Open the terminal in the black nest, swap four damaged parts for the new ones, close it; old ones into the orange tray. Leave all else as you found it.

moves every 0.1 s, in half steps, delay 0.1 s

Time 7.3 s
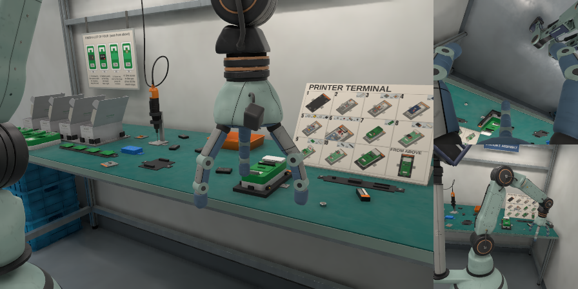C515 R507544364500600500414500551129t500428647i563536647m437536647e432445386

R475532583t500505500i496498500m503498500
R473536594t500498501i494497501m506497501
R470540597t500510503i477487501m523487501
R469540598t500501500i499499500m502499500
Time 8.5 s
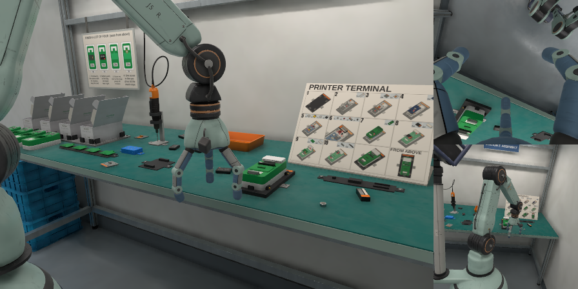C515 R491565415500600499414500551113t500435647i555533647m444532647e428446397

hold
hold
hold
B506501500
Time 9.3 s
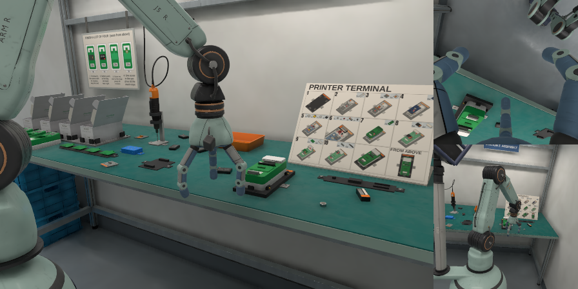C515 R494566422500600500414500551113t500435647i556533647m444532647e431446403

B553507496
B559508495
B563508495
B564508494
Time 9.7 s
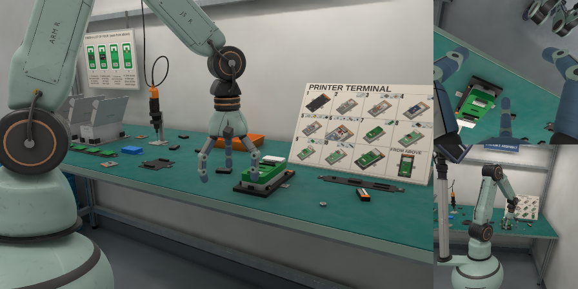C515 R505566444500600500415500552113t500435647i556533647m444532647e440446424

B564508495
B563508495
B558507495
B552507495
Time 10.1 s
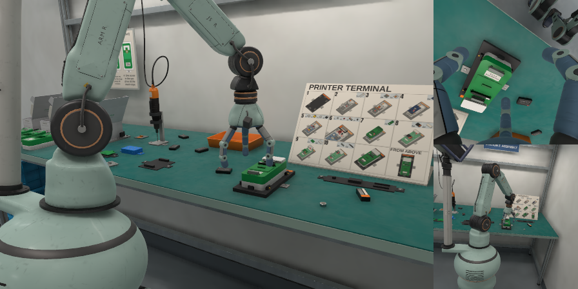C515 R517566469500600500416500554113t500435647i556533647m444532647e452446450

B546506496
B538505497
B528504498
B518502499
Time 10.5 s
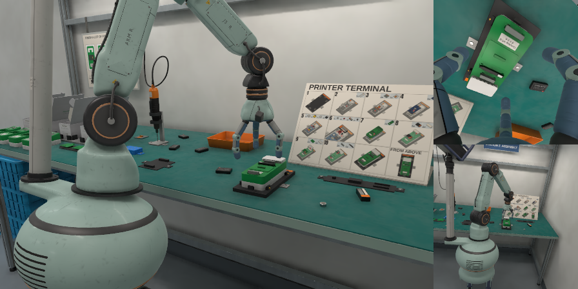C515 R526566485500600500416500555114t500435647i556533647m444532647e462446468

hold
hold
hold
hold
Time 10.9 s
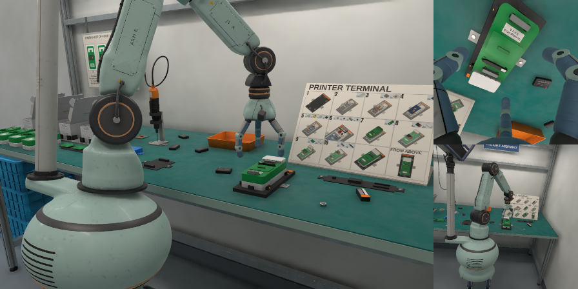C515 R527566487500600500416500555114t500435647i556533647m444532647e464446472

hold
hold
hold
R503500502
R505500506
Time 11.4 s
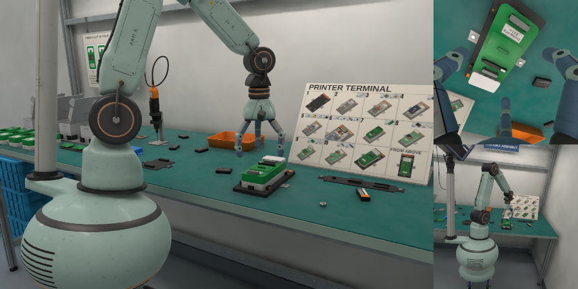C515 R527566487500600500416500555114t500435647i556533647m444532647e464446472

hold
hold
R500500500
hold
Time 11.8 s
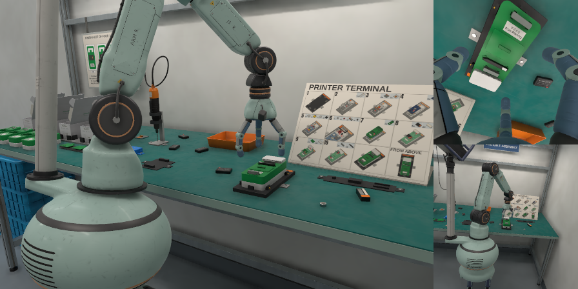C515 R528566488500600500416500555114t500435647i556533647m444532647e464446473

R500504500
R502516501500502500500
R502530504
R502546504
R502552504
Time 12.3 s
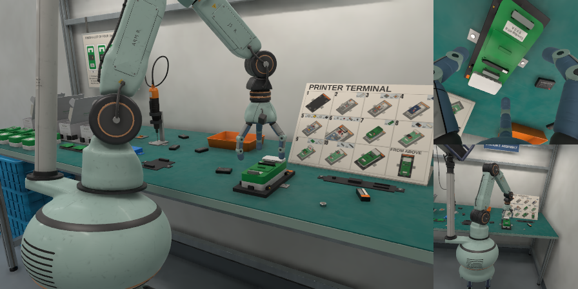C515 R528569488500600500417500556114t500435647i556533647m444532647e467447474

R502540501498500499500
R500526500
R500516500
R500510500
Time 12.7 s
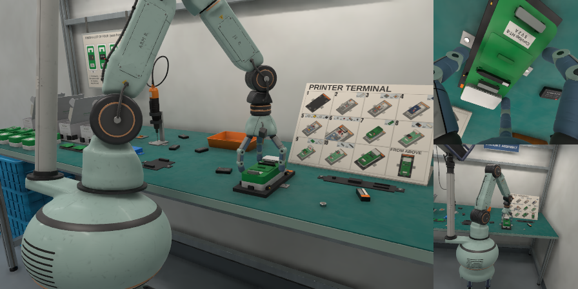C515 R528578489500600499417500556114t500435647i556533647m444532647e473450476

R500506500
hold
hold
Rt500515500i491494500m509495500
Rt500524500i481489500m520489500
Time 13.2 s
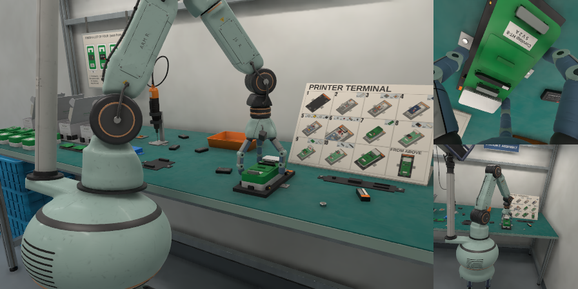C515 R528580489500600499417501556114t500435646i556533647m444532647e474451476

Ri482489500m519489500
Rt500522498i481488498m521487498
Rt500526496i481485497m519485497
Ri483482497m517482497
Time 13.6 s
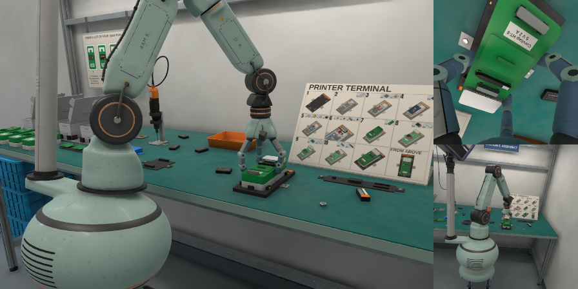C515 R528580489500600499417501556090t500446647i543528647m457529647e474451476

Ri485479496m515478496
Ri486477496m514477496
hold
hold
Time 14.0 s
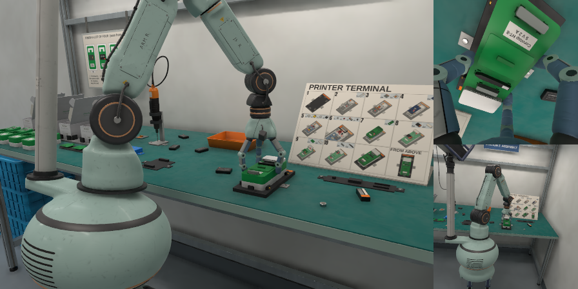C515 R528580489500600499417501556086t500445647i541527647m459527647e474451476

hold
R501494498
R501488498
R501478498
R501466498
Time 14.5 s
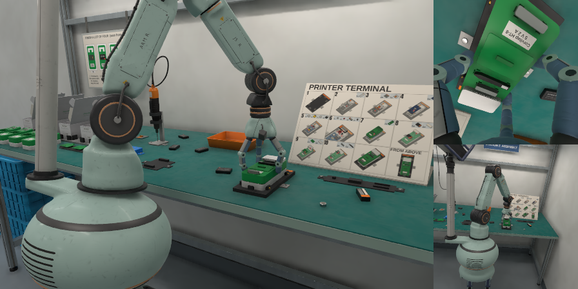C515 R528578489500600499417500555085t500445647i541526647m459526647e473450476

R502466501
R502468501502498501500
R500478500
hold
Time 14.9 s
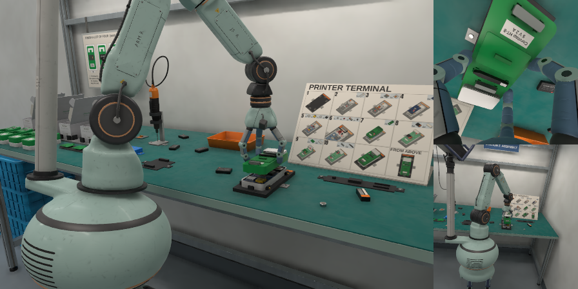C515 R528571489500600500416500555076t500442647i533524646m468524646e469448474

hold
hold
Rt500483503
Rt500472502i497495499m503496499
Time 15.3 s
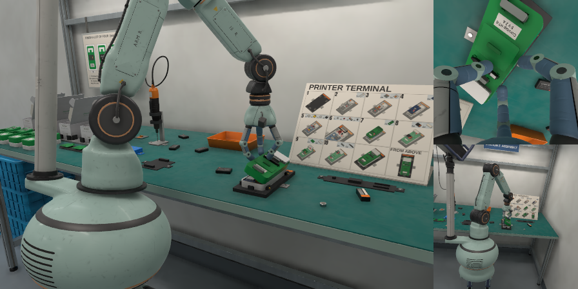C515 R528570489499600500416499555046t500471643i530511645m470510644e468447474

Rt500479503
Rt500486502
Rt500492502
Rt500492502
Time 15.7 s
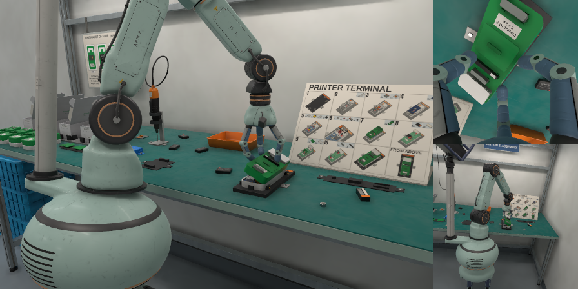C515 R528570489499600500416499555064t500444648i530511645m470510644e468448474

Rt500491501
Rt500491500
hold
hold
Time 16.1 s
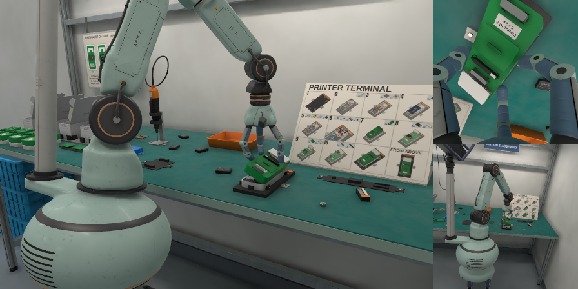C515 R528570489499600500416499555071t500433649i530511645m470510645e468448474

hold
R504506498
R503508500
R502512501
R499514502
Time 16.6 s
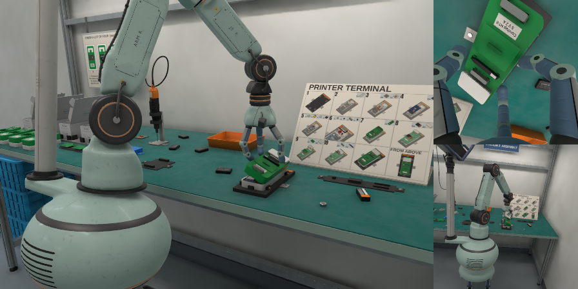C515 R528571489499600500416499555072t500431648i530511645m470511645e468448474

R498516503
R496520502
R496520502
R495520504
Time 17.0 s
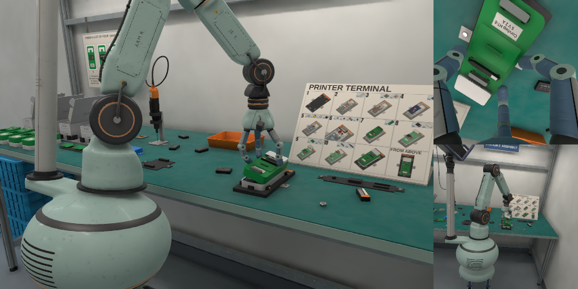C515 R526574490499600500416499555072t500431648i530511645m470511645e469448475

R495520504
R498518503
R498520503t500495500
R498522503500500503500t500498501
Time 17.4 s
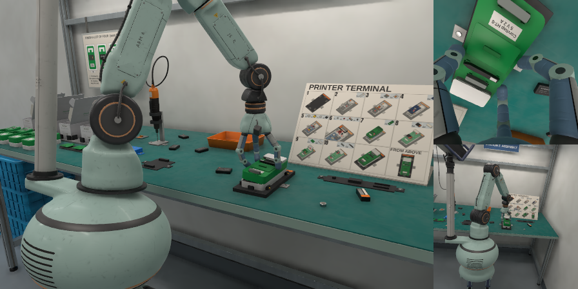C515 R525576491500600499416501555072t500429648i529509644m472509644e470449476

R499522502t500502503i499497500m500498500
R500514500
Rt500504503i500496499m499497500
R500508500t500501502
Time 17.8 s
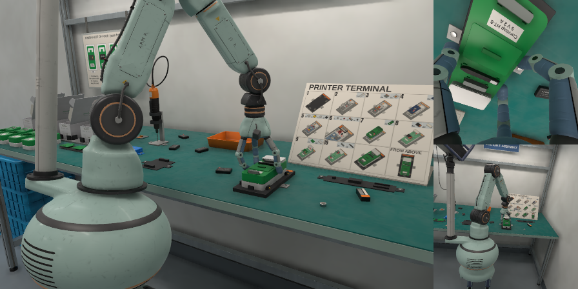C515 R524579491500600499417500555075t500422648i529509645m473509644e471450477

hold
hold
Rt500487494i509505500m491505500
Rt500478487i519511502m481511502
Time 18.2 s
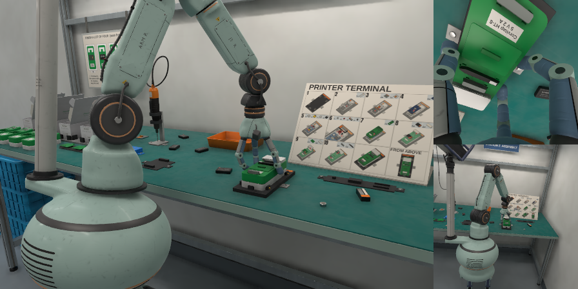C515 R524580491500600499417500555077t500419648i529509644m472509644e472450477

Rt500478486i521512503m479512503
Rt500496497i520514501m480514501
Rt500509505i518515499m482515499
Rt500513508i513513499m487513499
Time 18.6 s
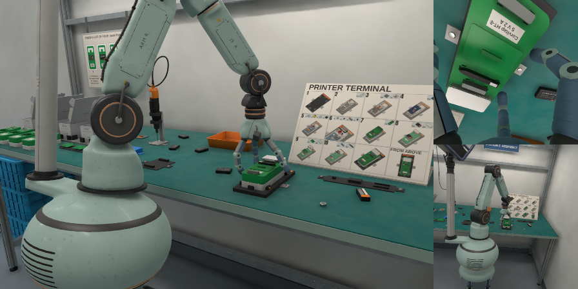C515 R524580491499600500416500555121t500399636i549521647m452521647e472450477

Rt500509505i507509500m492509500
Rt500506503
Rt500505502m500502501
hold
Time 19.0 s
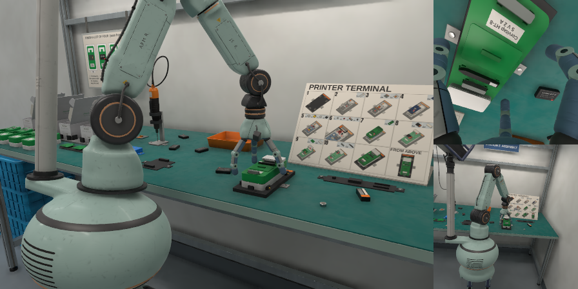C515 R524580491499600500416500555135t500413645i561534646m439534646e472450477

hold
R506500495
R515500489
R519500487
R517498490501500498500
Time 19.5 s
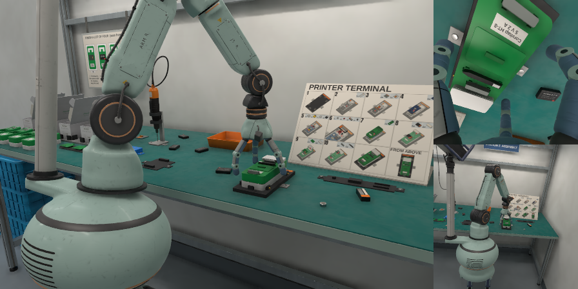C515 R526580490499600500416499555133t500416646i561534646m440534647e473450477

R509498494
R502500497
hold
hold
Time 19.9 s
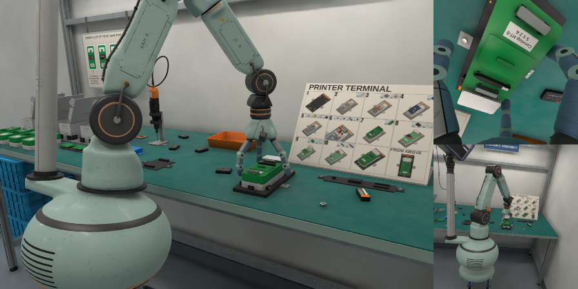C515 R528580489500600500416500555133t500416646i561534646m440534647e474451476

Rt500506501i491496501m508495500
Rt500514504i478488502m520488502
Rt500519505i479488501m520489501
Rt500519504i483490499m517491499
Rt500514502i481488498m517489498
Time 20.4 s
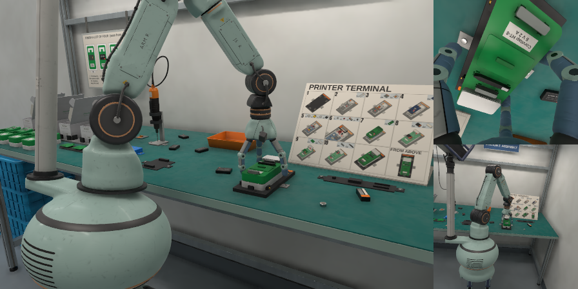C515 R528580489500600500416500555104t500428649i546528648m454527648e474451476

Rt500511500i481486497m518487497
Rt500510499i482484496m518484496
Rt500512498i484481495m517482495
Rt500517498i486479495m514481495
